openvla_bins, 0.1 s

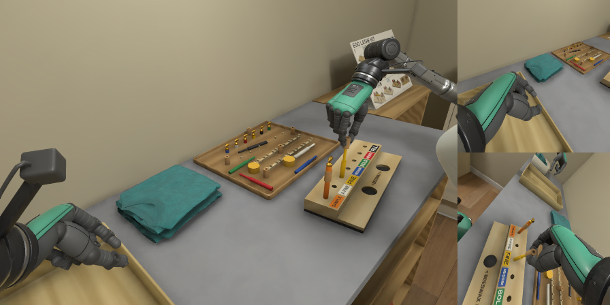R 289 -31 724, 5 88 47, -84 29 -46, 3, tips 15 34 124, 16 58 125, 6 45 62, -10 43 56, -22 42 51. L -155 133 401, 55 54 64, 51 39 -77, 11, tips 15 -28 125, 15 -65 125, 6 -44 74, -10 -40 66, -22 -39 60. Base. Camera 489, -7 -87 -48

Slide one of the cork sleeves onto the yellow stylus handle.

128 129 128 128 128 128 0 129 134 126 129 122 125 128 128 128 128 128 129 128 127 129 128 128 128 128 128 128 29 128 128 128 128 128 128 128 128 128 128 128 128 128 128 128 128 128 128
